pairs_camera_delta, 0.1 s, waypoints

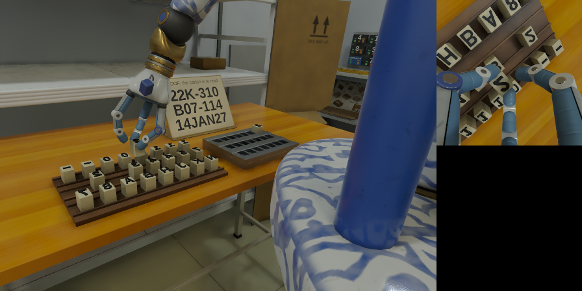R -182 -13 604, -38 92 11, -85 -40 34, 27, tips 0 -24 146, 16 9 145, -20 12 146. Base. Camera 315, 5 -93 -37

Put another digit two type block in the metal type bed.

position x=+23 y=-7 z=+22 rotation rx=-0.1 ry=-0.5 rz=-0.2 grip=-15 thumb thumb_x=+0 thumb_y=+2 thumb_z=-1 index index_x=+0 index_y=+1 index_z=+0 middle middle_x=+3 middle_y=-4 middle_z=-1 | base forward=+1 left=-1 turn_left=+0.0
